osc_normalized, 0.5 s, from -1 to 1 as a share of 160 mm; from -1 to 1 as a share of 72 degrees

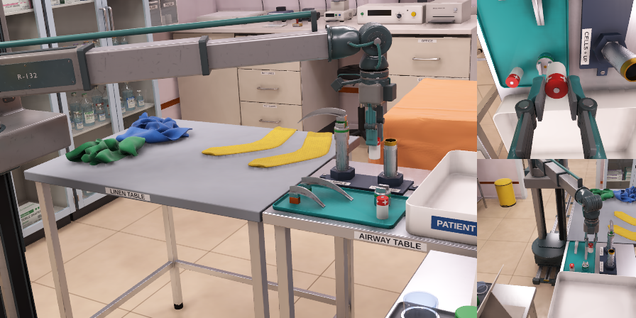R 884 477 162, 0 0 -100, 0 100 0, 25. Base. Camera 1406 -881 608, -53 79 -32, 84 53 -7

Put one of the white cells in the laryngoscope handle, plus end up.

[0.006, 0.522, 0.114, 0.000, 0.000, 0.000, 0.70, 0.000, 0.000, 0.000]
